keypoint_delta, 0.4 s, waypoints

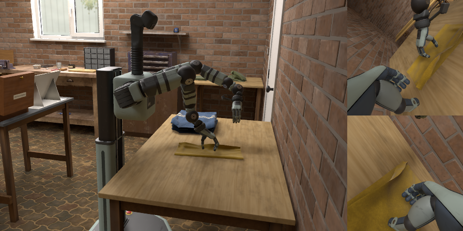R 205 614 1619, 0 100 0, 99 0 -14, 49, tips 13 8 105, 18 70 105, 3 70 105, -10 71 102. L 364 499 1767, -2 99 -13, 14 14 98, 33, tips 12 -17 105, 18 -62 105, 3 -62 105, -11 -63 102. Base. Camera 1438, 1 26 97, 100 -2 0

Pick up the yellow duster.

R499506503498500498506500498t501501500i500500500m500499500r499498500 L501501499500500505499499497t500500500r500500500 B500500500
